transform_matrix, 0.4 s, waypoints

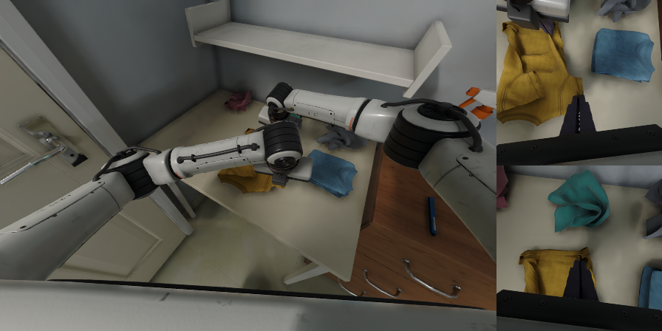R 672 -87 832, 38 -10 -92, -45 -89 -9, 2. L 440 -89 869, 33 -18 -93, -25 -96 10, 3. Base. Head 3 52. Camera 146 4 1308, 62 3 -78, 5 -100 0
right matrix: 0.808 -0.447 0.384 0.672 -0.444 -0.890 -0.101 -0.087 0.387 -0.089 -0.918 0.832; gripper: 0.002
left matrix: 0.910 -0.248 0.331 0.440 -0.197 -0.964 -0.179 -0.089 0.364 0.098 -0.926 0.869; gripper: 0.003
base: 0.000 0.000 0.000
head: 0.053 0.899

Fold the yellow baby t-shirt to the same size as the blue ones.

right matrix: 0.805 -0.447 0.390 0.674 -0.445 -0.890 -0.101 -0.088 0.392 -0.092 -0.915 0.832; gripper: 0.004
left matrix: 0.915 -0.241 0.325 0.437 -0.188 -0.965 -0.184 -0.091 0.358 0.107 -0.928 0.868
head: 0.054 0.898
